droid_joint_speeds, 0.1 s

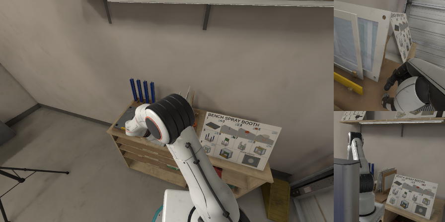R joints -46 37 106 -66 78 158, 533 227 70, 42 -6 -91, -12 -99 1, 3, tips 21 52 177, 30 90 178, 1 62 106, -15 57 94, -31 56 85. Torso joints 551. Base. Camera 23 165 821, 72 6 -70, 8 -100 0

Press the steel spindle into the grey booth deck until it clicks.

[0.00, 0.00, 0.00, 0.00, 0.00, 0.00, 1.00, -0.010, -0.045, 0.028, -0.010, 0.050, 0.016, -0.008, 0.001, 0.038, 0.010, -0.010, 0.039, 0.008, 0.000, 0.028, 0.000, 0.000, 0.000, 0.00]
